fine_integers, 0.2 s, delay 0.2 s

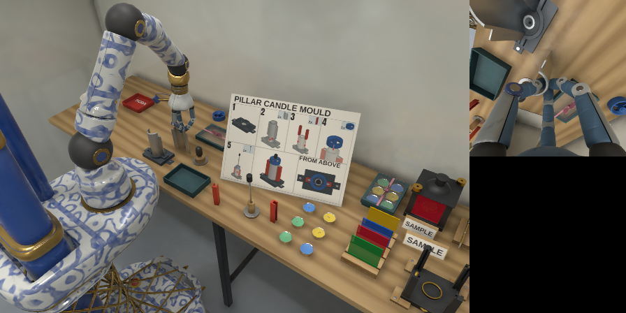R 452 81 99, -12 -1 -99, 99 9 -12, 1, tips 0 -9 146, 7 5 145, -6 5 145. Base. Camera -268 -789 885, 58 50 -65, 62 -79 -5
45227,8118,9930,-20653,-22500,1332,111,0,-910,14596,693,493,14479,-627,505,14528,0,0,0

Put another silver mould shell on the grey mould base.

45250,8142,13345,-20653,-22502,1327,0,0,165,14028,-183,-167,13922,293,-303,13921,5,-6,-2
